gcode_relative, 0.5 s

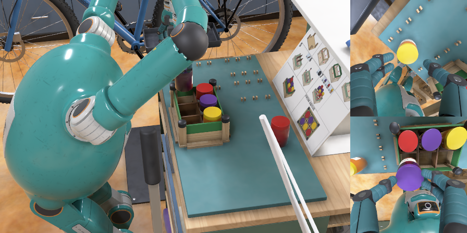R 347 69 1088, 0 0 -100, 0 -100 0, 45, tips 0 -31 145, 12 31 146, -12 32 146. L 343 287 1030, 0 0 -100, 71 -70 0, 56, tips 0 37 146, 12 -36 146, -12 -36 146. Base. Camera 177 -1278 1935, 8 78 -62, 99 -13 -4

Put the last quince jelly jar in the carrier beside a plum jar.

T1 G91 G1 X1.0 Y-0.2 Z-20.9 A-0.5 B-0.5 C0.0 S30.7
T2 G91 G1 X0.0 Y0.0 Z0.0 A0.0 B0.0 C0.0 S76.9
T2 M100 (thumb) 0.0 8.2 0.0
T2 M100 (index) 0.0 -8.4 0.0
T2 M100 (middle) 0.0 -7.9 0.0
